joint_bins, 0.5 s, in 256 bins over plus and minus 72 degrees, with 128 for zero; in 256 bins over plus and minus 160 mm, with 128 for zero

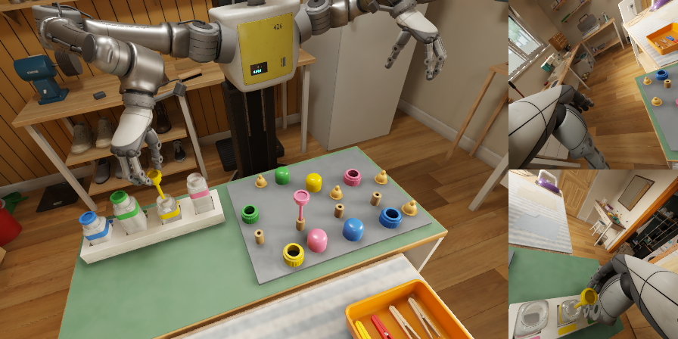R joints 83 107 -79 114 -109 74 -104, 510 -508 1033, 2 0 -100, 70 -71 1, 28, tips 15 28 134, 25 73 136, 7 72 135, -11 47 60. L joints 80 77 -57 143 72 -98 98, 530 242 1096, 0 0 -100, -96 -29 0, 104, tips 9 10 133, 25 -112 135, 7 -113 135, -11 -113 131. Torso joints 664. Base. Camera 1024 -445 1413, -70 26 -66, 42 90 -9

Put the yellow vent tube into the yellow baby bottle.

117 124 123 131 116 117 141 33 127 128 128 128 128 128 128 128 128 128 128 128 128 128 128 128 128 128 128 255 128 128 128 128 128 128 128 128 128 128 128 128 128 128 128 128
